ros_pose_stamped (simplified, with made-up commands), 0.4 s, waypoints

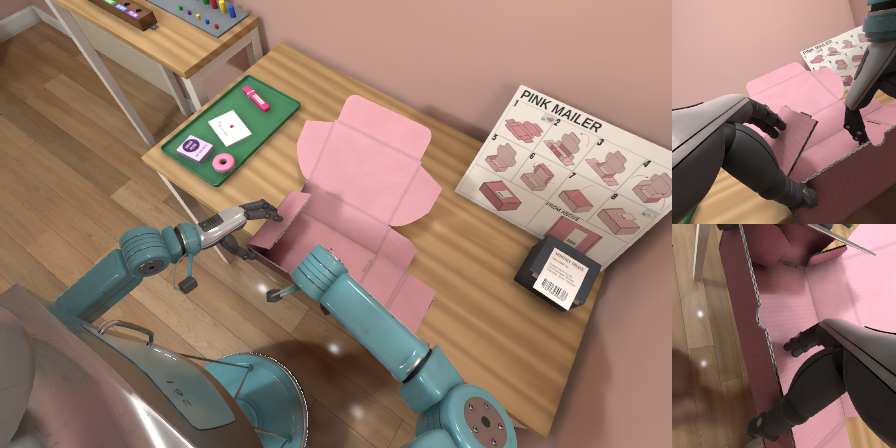R 414 -73 834, -17 -28 -95, 78 56 -30, 96, tips 16 -8 123, 21 105 125, 4 106 125. L 413 90 893, 40 -42 -81, -89 6 -46, 84, tips 15 3 124, 21 -97 125, 4 -95 125. Base. Camera 240 -197 1553, 38 24 -89, 57 -82 2
right_pose: {position: {x: 0.4135, y: -0.0734, z: 0.8335}, orientation: {x: -0.442, y: -0.882, z: 0.163, w: 0.012}}
right_gripper: {position: 0.0960}
right_thumb: {thumb_x: 0.0158, thumb_y: -0.0078, thumb_z: 0.1227}
right_index: {index_x: 0.0211, index_y: 0.1048, index_z: 0.1245}
right_middle: {middle_x: 0.0043, middle_y: 0.1065, middle_z: 0.1248}
left_pose: {position: {x: 0.4130, y: 0.0895, z: 0.8927}, orientation: {x: -0.616, y: 0.726, z: -0.304, w: 0.016}}
left_gripper: {position: 0.0840}
left_thumb: {thumb_x: 0.0149, thumb_y: 0.0027, thumb_z: 0.1242}
left_index: {index_x: 0.0214, index_y: -0.0971, index_z: 0.1248}
left_middle: {middle_x: 0.0041, middle_y: -0.0955, middle_z: 0.1251}
base: {forward: 0.0000, left: 0.0000, turn_left: 0.000}

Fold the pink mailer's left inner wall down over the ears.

right_pose: {position: {x: 0.4105, y: -0.0753, z: 0.8267}, orientation: {x: -0.437, y: -0.882, z: 0.173, w: 0.022}}
right_thumb: {thumb_x: 0.0154, thumb_y: -0.0070, thumb_z: 0.1230}
right_index: {index_x: 0.0214, index_y: 0.1056, index_z: 0.1234}
right_middle: {middle_x: 0.0063, middle_y: 0.1065, middle_z: 0.1268}
left_pose: {position: {x: 0.4132, y: 0.0887, z: 0.8896}, orientation: {x: -0.615, y: 0.728, z: -0.302, w: 0.013}}
left_gripper: {position: 0.0810}
left_thumb: {thumb_x: 0.0151, thumb_y: 0.0019, thumb_z: 0.1241}
left_index: {index_x: 0.0225, index_y: -0.0925, index_z: 0.1262}
left_middle: {middle_x: 0.0041, middle_y: -0.0957, middle_z: 0.1251}
base: {forward: 0.0000, left: 0.0001, turn_left: 0.000}
